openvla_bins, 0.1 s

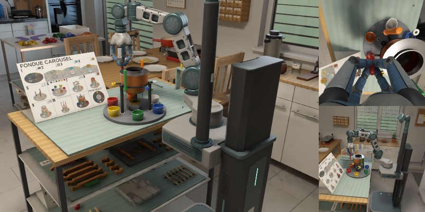R -194 -225 1612, -1 92 39, -7 39 -92, 7, tips 0 -13 157, 13 0 157, 0 13 157, -13 0 157. Base. Camera 673, 1 -92 -39

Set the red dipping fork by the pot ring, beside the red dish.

128 129 129 128 128 128 0 128 128 128 128 128 128 128 128 128 128 128 128 128 128 128
